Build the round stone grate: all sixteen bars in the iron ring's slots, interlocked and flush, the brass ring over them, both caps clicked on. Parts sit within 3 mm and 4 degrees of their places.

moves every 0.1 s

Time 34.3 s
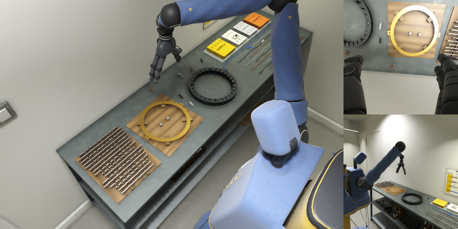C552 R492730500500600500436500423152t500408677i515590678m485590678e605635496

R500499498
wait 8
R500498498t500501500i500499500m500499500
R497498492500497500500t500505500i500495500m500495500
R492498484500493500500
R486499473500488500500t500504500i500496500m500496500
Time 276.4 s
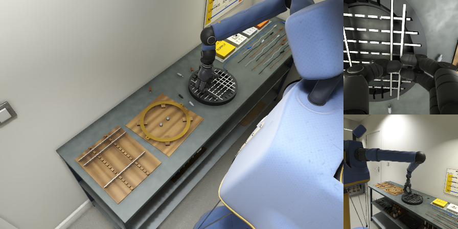C552 R548796529502600499433501426000t500490659i515509660m485509660e642661544

hold
hold
hold
R499498498
hold
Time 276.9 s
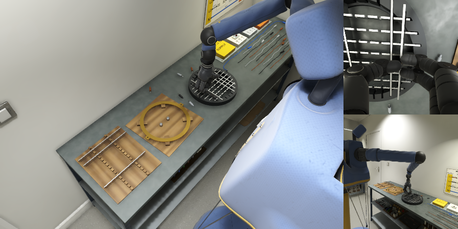C552 R548796529502600500433501426000t500490659i515509660m485509660e642661544

hold
hold
R499498498
R498499497499500500500
hold
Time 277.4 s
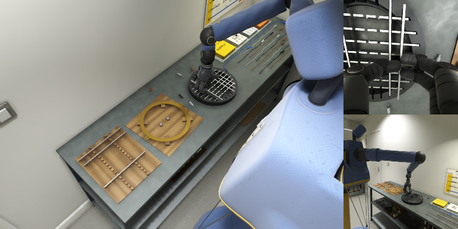C552 R548796529502600499433501426000t500490659i515509660m485509660e641661544

R499499499
R500500499
R500502499
R500502499
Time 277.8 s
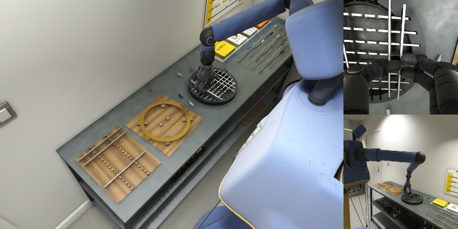C552 R548798529502600499433501426000t500490659i515509660m485509660e641662544

R499501500
R499501499501500501500
R500501498502500502500
hold
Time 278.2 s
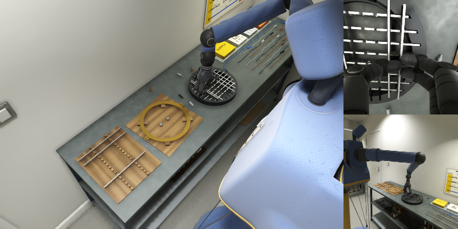C552 R547799529501600500433501426000t500490659i515509660m485509660e641663544

R501499499501500501500
hold
R500498498
R500498498
R500502499
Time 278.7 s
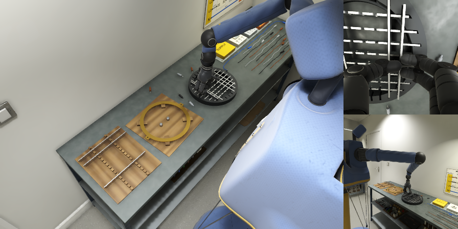C552 R547799529500600500433501426000t500490659i515509660m485509660e642663544

R501506500
R501508499
R501508499
R501505499
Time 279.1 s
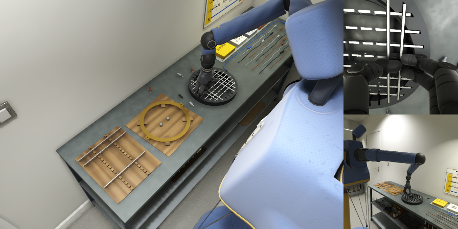C552 R548803529500600500433500426000t500490659i515509660m485509660e641665544

R501502499
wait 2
Rt500504498i500497499m500497499
Rt500499500i500499500m500499500
Rt500498500i500502500m500502500
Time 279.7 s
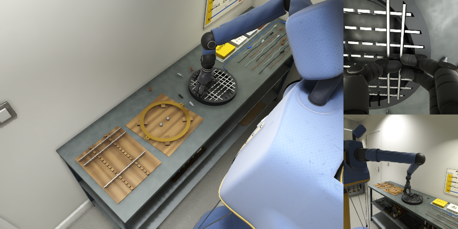C552 R548803529500600500433500426000t500489659i515509660m485509660e641665544

Rt500497500i500503500m500503500
Rt500496500i500504500m500504500
R500500498
Ri500504501m500504501
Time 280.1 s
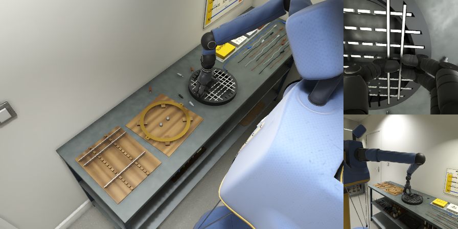C552 R548804529500600500433500426003t500485659i515511659m485511659e641665544

hold
R500495498i500504502m500504502
R499486497
R492478490501497500500i500501501m500501501e497491501
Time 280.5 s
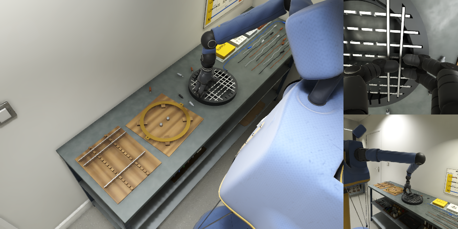C552 R548802529500600500433500426007t500485659i515514660m485514660e642664544

R482473478501492501500i500499500m500499500e485488502
R473477466500488500500e469491503
R468485459500486499500e460496504
R465492456500485499500
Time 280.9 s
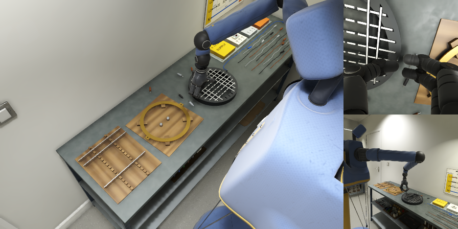C552 R536793515500600501447501415006t500485659i515513660m485513660e631660545

R464496455500485500500e449500500
R465499456500485500500e448502499
R465498456499484500500e448501496
R465498455499484500500e446503494
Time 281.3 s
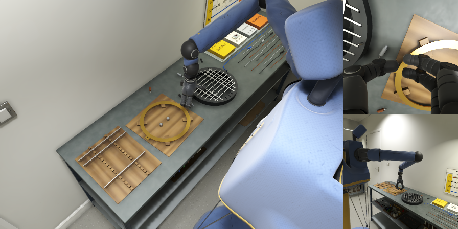C552 R521793496500600501467501406006t500485659i515513660m485513660e608660545

R465499455500485500500e447504492
R464497456500485501500e445500489
R464500455500485500500
R464499456500485500500
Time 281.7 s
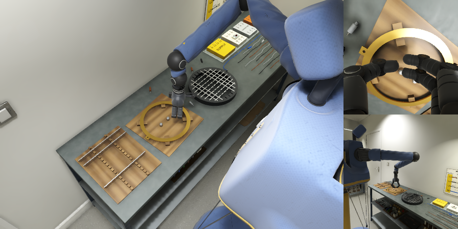C552 R506793478500600501488501401006t500485659i515513660m485513660e584660540

R464498456500484500500
R465499456499484501500e450503481
R465499455499485501500
R464499455500485500500
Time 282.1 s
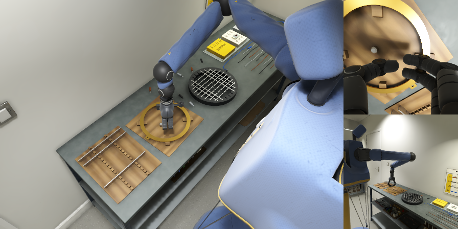C552 R491793460500600501511501401006t500485659i515513660m485513660e561661531

R464499455500485500500
R464499455500485500500e452501472
R465499456500485501500e454499470
R464498456500485501500
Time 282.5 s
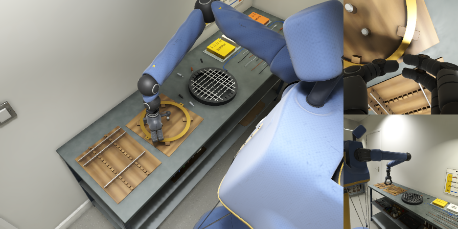C552 R475793441500600501533501405006t500485659i515513660m485513660e540662519

R464498456500484501500
R464500456500484500500
R464499456500485500500e460501462
R464499455500485501500e462500461
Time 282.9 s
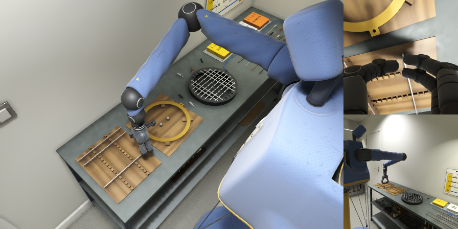C552 R460793423500600501553500415006t500485659i515513660m485513660e522663503

R464499456500485501500e464500460
R466502457500485501500e467503460
R467504459500486501500e470504460
R473508465500488501500
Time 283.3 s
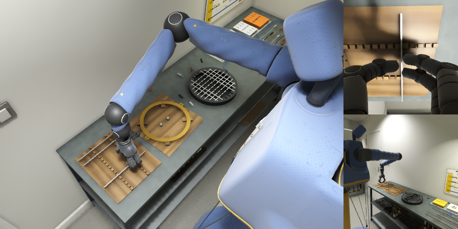C552 R446794406500600500570500428006t500485659i515513660m485513660e507663486

R481511476500492501500
R490510487500496501500
hold
hold
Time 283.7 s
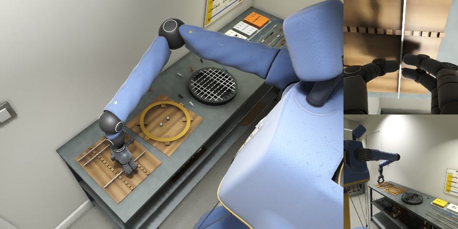C552 R442798401499600501573501432006t500485659i515513660m485513660e503665478

hold
R500499499500500500500
hold
hold
